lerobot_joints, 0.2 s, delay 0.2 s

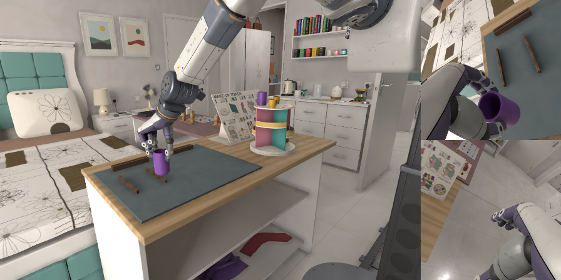R joints 106 96 -65 129 -86 92 -146, 370 -390 543, 0 0 -100, 100 0 0, 96, tips 15 -12 123, 21 106 124, 4 106 125, -13 107 122, -28 104 102. L joints 69 107 -113 93 74 -10 26, 309 673 166, 0 0 -100, -92 -40 0, 38, tips 15 -20 124, 25 -73 126, 6 -72 125, -10 -42 56, -22 -41 51. Torso joints 859. Base. Camera -324 876 403, 82 -49 -29, -51 -86 -3
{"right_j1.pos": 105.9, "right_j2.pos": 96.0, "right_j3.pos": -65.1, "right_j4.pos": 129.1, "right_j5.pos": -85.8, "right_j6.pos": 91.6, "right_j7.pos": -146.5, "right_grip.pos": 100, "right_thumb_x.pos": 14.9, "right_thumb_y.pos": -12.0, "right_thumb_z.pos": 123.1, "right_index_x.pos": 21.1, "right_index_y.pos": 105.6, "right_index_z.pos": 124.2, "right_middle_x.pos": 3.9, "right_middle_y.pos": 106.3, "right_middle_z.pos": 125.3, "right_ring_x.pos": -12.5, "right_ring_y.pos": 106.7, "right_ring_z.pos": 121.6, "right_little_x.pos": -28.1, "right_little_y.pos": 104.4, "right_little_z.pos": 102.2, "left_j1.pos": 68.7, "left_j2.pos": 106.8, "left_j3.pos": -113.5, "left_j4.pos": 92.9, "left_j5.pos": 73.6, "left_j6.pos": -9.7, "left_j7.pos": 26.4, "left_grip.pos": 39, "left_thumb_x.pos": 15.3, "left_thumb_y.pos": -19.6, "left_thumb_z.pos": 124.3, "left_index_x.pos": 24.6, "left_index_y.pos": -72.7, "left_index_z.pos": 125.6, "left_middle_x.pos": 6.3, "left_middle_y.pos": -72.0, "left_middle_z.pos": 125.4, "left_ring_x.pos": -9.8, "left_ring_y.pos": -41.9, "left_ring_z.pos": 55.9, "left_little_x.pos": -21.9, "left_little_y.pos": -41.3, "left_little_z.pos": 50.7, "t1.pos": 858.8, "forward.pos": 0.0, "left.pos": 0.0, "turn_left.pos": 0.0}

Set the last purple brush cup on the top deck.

{"right_j1.pos": 106.1, "right_j2.pos": 96.0, "right_j3.pos": -64.9, "right_j4.pos": 129.0, "right_j5.pos": -85.7, "right_j6.pos": 92.0, "right_j7.pos": -146.4, "right_grip.pos": 100, "right_thumb_x.pos": 14.9, "right_thumb_y.pos": -12.0, "right_thumb_z.pos": 123.1, "right_index_x.pos": 21.1, "right_index_y.pos": 105.6, "right_index_z.pos": 124.2, "right_middle_x.pos": 3.9, "right_middle_y.pos": 106.3, "right_middle_z.pos": 125.3, "right_ring_x.pos": -12.6, "right_ring_y.pos": 106.7, "right_ring_z.pos": 121.6, "right_little_x.pos": -28.1, "right_little_y.pos": 104.4, "right_little_z.pos": 102.2, "left_j1.pos": 71.1, "left_j2.pos": 108.3, "left_j3.pos": -102.8, "left_j4.pos": 107.9, "left_j5.pos": 63.6, "left_j6.pos": -24.8, "left_j7.pos": 33.3, "left_grip.pos": 24, "left_thumb_x.pos": 16.1, "left_thumb_y.pos": -37.6, "left_thumb_z.pos": 120.4, "left_index_x.pos": 23.1, "left_index_y.pos": -62.2, "left_index_z.pos": 123.5, "left_middle_x.pos": 6.2, "left_middle_y.pos": -63.4, "left_middle_z.pos": 123.0, "left_ring_x.pos": -9.9, "left_ring_y.pos": -42.1, "left_ring_z.pos": 55.7, "left_little_x.pos": -21.6, "left_little_y.pos": -41.4, "left_little_z.pos": 50.7, "t1.pos": 856.9, "forward.pos": 0.0, "left.pos": 0.1, "turn_left.pos": 0.0}
